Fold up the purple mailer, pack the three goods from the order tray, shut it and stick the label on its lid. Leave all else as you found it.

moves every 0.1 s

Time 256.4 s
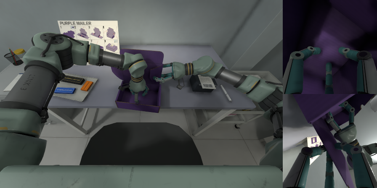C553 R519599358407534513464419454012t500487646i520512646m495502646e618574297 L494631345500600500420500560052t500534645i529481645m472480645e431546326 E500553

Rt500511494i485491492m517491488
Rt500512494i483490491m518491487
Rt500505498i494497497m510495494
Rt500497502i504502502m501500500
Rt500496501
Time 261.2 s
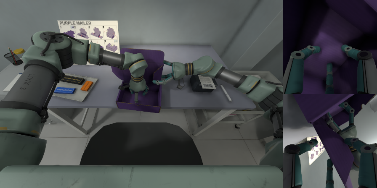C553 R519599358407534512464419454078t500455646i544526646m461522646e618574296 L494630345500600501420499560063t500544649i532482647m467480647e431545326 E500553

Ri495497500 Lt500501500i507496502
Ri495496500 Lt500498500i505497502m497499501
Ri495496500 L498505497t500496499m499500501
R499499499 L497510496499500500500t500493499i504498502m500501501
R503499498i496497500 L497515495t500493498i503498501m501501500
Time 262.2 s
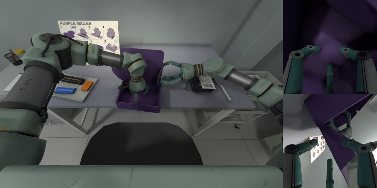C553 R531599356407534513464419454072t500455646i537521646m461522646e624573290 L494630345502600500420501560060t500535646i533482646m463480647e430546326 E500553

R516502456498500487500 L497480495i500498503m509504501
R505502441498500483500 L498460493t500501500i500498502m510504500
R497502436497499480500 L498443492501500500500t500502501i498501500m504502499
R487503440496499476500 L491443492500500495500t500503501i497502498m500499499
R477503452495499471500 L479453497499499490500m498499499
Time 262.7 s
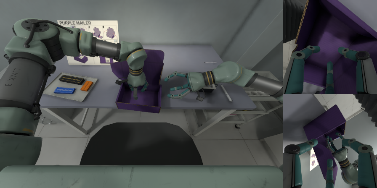C553 R534601333418556511445428457074t500455646i538522646m461522646e634561278 L493615342501600500420501560053t500534647i532481648m472484647e427535324 E500553

R465504471495500467500 L460474506498497482500
R458504487495500464500 L445492513498495476500
R454504497496501464500 L436504517499494471500
R453504501496501463500 L434506517499494470500
R452505507496501464500e401455573 L435506515499495470500
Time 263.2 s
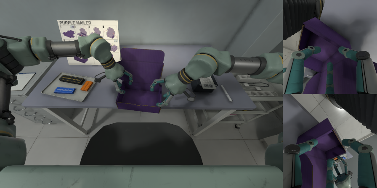C553 R519604325456590506417462460074t500455646i538522646m461522646e613547305 L473610347535594499421530554054t500535647i530482647m470483646e393544310 E500553

R452508514495500465500 L436506515499495470500
R453511527496500470500 L436507516499495470500
R458517535497500477500 L440507521499494471500
R469527535498500485500 L456506532500492472500
R481538529499500491500 L476505544502491473500
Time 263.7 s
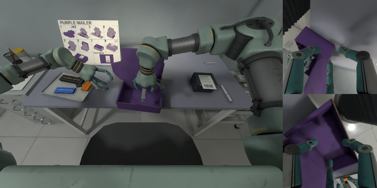C553 R502611336497600500408497462074t500455646i538522646m461522646e572536324 L448612356572570503438562547054t500535647i530482647m470483646e375560291 E500553

R491547521 L495504554503490475500
R496550515 L505502557503490477500
R499545508 L512499554503491480500
R500536503 L518496545502494482500
R501522499 L525488525502499488500
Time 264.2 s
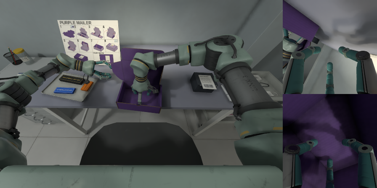C553 R499630343500600500408500462074t500455646i539522646m461522646e564548326 L448613379590542516456579543054t500535647i530482647m470483646e387574301 E500553

R501510498 L532482507501504492500
Rm499501501 L535478495501508496500
L534479493500509498500
Ri499501502 L524485495500506499500
Rt500500501m499502502 L513492496500503500500
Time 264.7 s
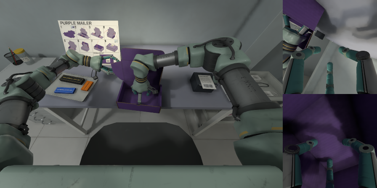C553 R499631344500600500408500462074t500455646i539522645m462521646e564549327 L460605381594534509466582547054t500535647i530482647m470483646e394573308 E500553

Ri499502502
Ri499502502m498502502 L500499499
Ri499502502
hold
Rm497503501 L502499498500501500500
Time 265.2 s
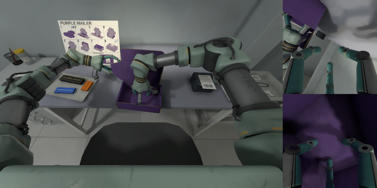C553 R499630344499600500408500462073t500455647i539522646m462522647e564549327 L462605380594534507467582547054t500535647i530482646m470483646e394573308 E500553

Ri499503502 L504497490500507500500
L506495481500513500500
L508494474500516500500
Rm497504501 L509493472500515500500
L511493472500510500500
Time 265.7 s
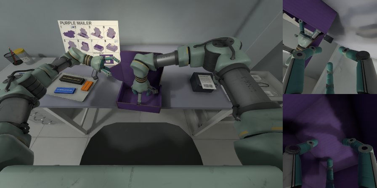C553 R499630344499600500408499462073t500455647i539522646m462522646e564549327 L464603371594534491476581553052t500535647i528484646m470483646e395572309 E500553

Ri499503502m496504501 L513492473
L518491477i503497501
Ri499504502 L522490483
L528490489i504493502
L529491494i505492503e506498505
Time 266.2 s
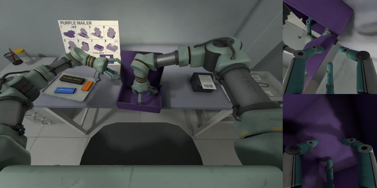C553 R499630344500600500408499462073t500455647i539522647m462522646e564549327 L472600364593534488477581553051t500535647i529488645m470483646e391571306 E500553

Rm495505501 L523493497i506490503e507498506
Rt500499499 Li503491502e505498505
hold
Li498496500
Li497499499
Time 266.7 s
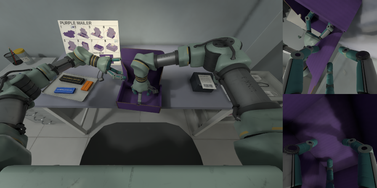C553 R499630344499600499408499462074t500454646i539522647m461522646e564549327 L476599363593534488477581553057t500535647i534478648m470483646e392570307 E500553

Rt500501500 Lt500495500i498501499m504502500
Ri500504501 L502499498i499502499
L503499496t500495500i499502499
L504500494t500495500m504502501
Rt500500501m495505502 L504500495t500495500i500501500
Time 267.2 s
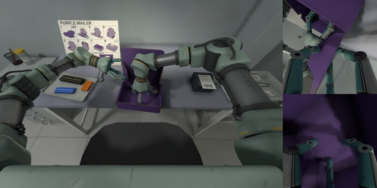C553 R499630344499600500408499462074t500455646i539522646m461522646e564549327 L477599362593534488477581553048t500528647i533481646m475485647e391571306 E500553

Ri500505502 L505500496t500495500m504502500
L505499498t500495500m505503500
L506499498t500495500m505503500
Rm494505501 L506499499t500499500m505503500
L506499499t500501500m505503500
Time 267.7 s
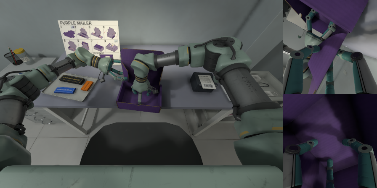C553 R499630344499600500408499462073t500455647i539522647m462522647e564549327 L478599361593534488477581553040t500523647i534481647m480489647e391571306 E500553

L506499500m506503500
L506499501
L506500501m506503499
Rt500499500 L505500501t500493498i491504498m508504496
L505500501
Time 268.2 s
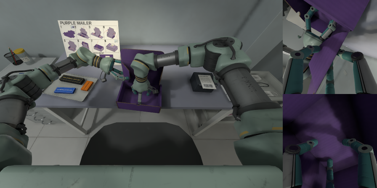C553 R499630344499600500408499462074t500455647i539522647m461522647e564549327 L480599362593534488477581553033t500521646i532482646m487493646e392571307 E500553

Rm493505501 L504499501t500493497i491504498m506503496
L503499502t500495498i492504498m507503497
L503499502t500498500i494503499m505501499
Ri501505501m493506501 Lm504501499
Lt500499500i495502499
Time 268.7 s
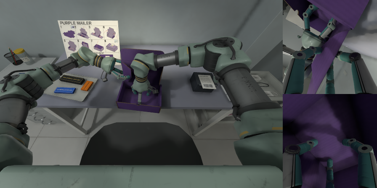C553 R499630344499600500408499462074t500455647i539523646m461522647e564549327 L482599363593534488477582553022t500516645i528485646m491496644e394571308 E500553

Lt500498500i495502499m503501499
hold
Rt500498500 Lm504501499
Lt500499500i495503499
R500499500500500500500 Lt500499500
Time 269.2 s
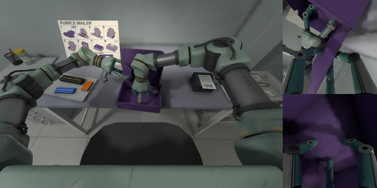C553 R499630344499600500408499462074t500455646i539523646m462523646e564549327 L482599363593534488477581553020t500514645i527485646m491497644e394571308 E500553

Li495503499m504501499
Ri501504502 Lt500499500i495502499
Rt500501500m496502500 Lt500499500i495503499m504501499
Rm498500500 Lt500498500
Ri500499500m502497500 Li495503499m504501499
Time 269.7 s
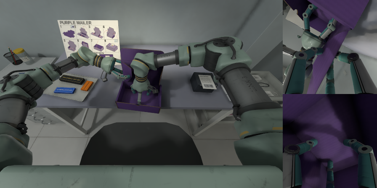C553 R499630344499600500408499462081t500454647i539526648m455527647e564549327 L482599362593534488477582553016t500512645i525486646m493498644e394571307 E500553

R502501498m505496499 Lt500498499i494503498m505501498
R502505497i500498500m506496499 L502499498t500497499i493504498m507502498
R503511495501500499500i500498500 Lt500496498i492504497m508503496
R503512495i500498500 L502498497t500495498i491505497m508503496
Ri500498500 Lt500495498i491505496m509504495
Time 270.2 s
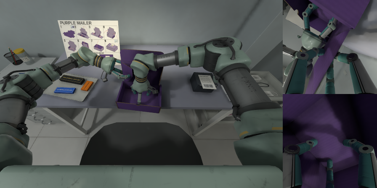C553 R499630344499600500408499462077t500454646i539525646m459523646e564549327 L482598362593534488477581553009t500510644i520489645m495498644e393571307 E500553

Rt500502500i499497500m503499500 L501499499t500494498i491505497m510504495
R504511496t500506500i494494500m508496500 Lt500493497i491505496m511505494
Rt500509499i489492499m512493499 Lt500492496i491504496m511506493
Rt500510499i489491499m513493499 Lt500493497i494503497m510506494
Rt500508499i490492499m510494499
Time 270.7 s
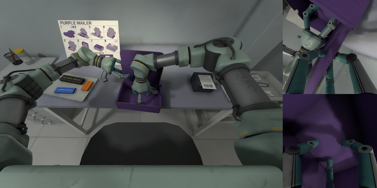C553 R499631344500600501408500462065t500458646i533521645m466520645e564549327 L482598362593534488477581553005t500508644i516491643m496498644e393571308 E500553

Rt500504500i496496501m505497500
Rt500502500i501499501m500499500 L503499500i494503498m511506494
Rt500500501i504501502m498501501
Rm497502501
Rt500499501i505502502 Lt500491495i491505495m513508491
Ri506502502m496502502 Lt500488493i488507493m516510488
Rt500498501 L502500499t500486492i485508492m519511486
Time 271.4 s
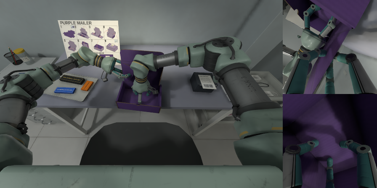C553 R499631344501600501408501462062t500458646i531519644m467519645e564549327 L482598362593534488477582553004t500508644i516492643m497498644e394571308 E500553

Ri507503502m495503502 Lt500488493i486507493m517510487
L501500499t500499498i494503498m505503495
L500500499t500514501i505497502m487493501
L499500498t500519502i510494503m479488502
L493499499t500518502i511493503m478486503
L481498500i510494503m483489502
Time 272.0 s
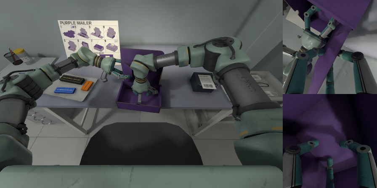C553 R499631344500600502408501462062t500458646i531519644m467519645e564549327 L481599362593534488477582553033t500525646i523487646m480489646e393571307 E500553

L469498503m493496501
L461499504m499499500
R502504496 L461500500500498504500
R503488495 L466502488500495512500i498501499
R504468492 L474504475500491520500i497502499
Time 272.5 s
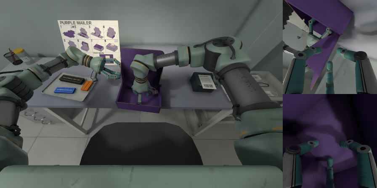C553 R499630343501600501408501462065t500457647i534520645m466520646e564548327 L466599362592538490472581552045t500529646i528484648m474485647e386568302 E500553

R505448487 L481506464500488527500
R509440478501498501500t500499500i502501501m498501500 L487507458500486530500
R518447469502492501500i502501500 L490507457500485531500
R529460462503484502500t500499500 L494507460500485531500
R540474459505476502500 L501507465499485531500
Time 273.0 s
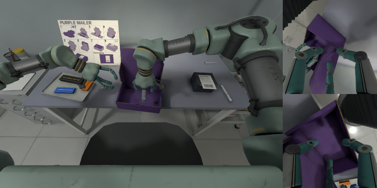C553 R505609334499600503411500455073t500456647i539523647m461522647e573534324 L459604346568573507432560543043t500529646i526485647m474485647e373554290 E500553

R546485461506470503500 L509506472499485531500
R547492469507466503500 L518504479499485531500
R545495479507464504500 L524503485500485531500
R543497488507463503500e553495472 L529503488500484531500
R541498494508463503500e552497469 L529506491500485529500
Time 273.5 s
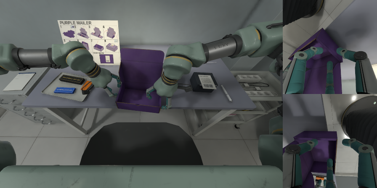C553 R523605322490599511443503418074t500455647i539523646m461522647e597529314 L465607337527595516405522524043t500529646i526485647m474485647e385539303 E500553

R541498497508463503500e552499465 L524513495500488523500
R540498498508464504500e552503461 L516522499500492516500
R539498500508464504500 L508531502
R532498501507468503500 L503531503
R520498502505479502500 L500521503
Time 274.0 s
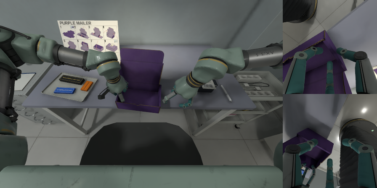C553 R539605322478596514492513401074t500455647i539523646m461522647e618530297 L470617337502599517401500512043t500529646i526485647m474485647e403537316 E500553

hold
hold
hold
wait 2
L499499498
R500498498 Le501497500
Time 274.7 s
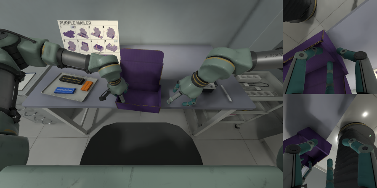C553 R542605322476596514500515401074t500455647i539523646m461522647e621531295 L471620337502598517401500512043t500529646i525485647m474485647e404539316 E500553

L498499498
hold
L499498499
R499499499
hold
R503499503501495500500 Lt500494500i494503500m506503500
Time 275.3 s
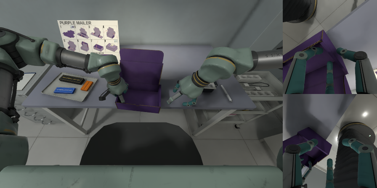C553 R542605322476596514500514401074t500455647i539523646m461522647e621531294 L470619337502598517401500512043t500529646i525485647m474485647e404538316 E500553

R511500515503483501500 L499499499t500489500i489506500m510506500
R519501530505472503500 L498499499t500489500m510506500
R521503547507467504500 L497499498500499501500t500492501i490506500m510506500
R520505558507466504500 L497499498t500500499i498501498m502501498
R517506565508467503500 L497499498t500491496i488507494m511507494
